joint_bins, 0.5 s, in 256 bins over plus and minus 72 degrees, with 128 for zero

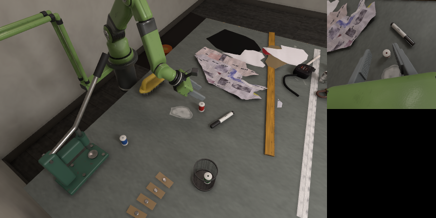R joints 17 40 120 89 45 15, 461 10 105, 53 48 -70, 68 -74 1, 56. Camera 745 -599 793, -41 50 -76, 82 57 -7

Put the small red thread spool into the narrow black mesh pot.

128 135 121 123 130 129 137
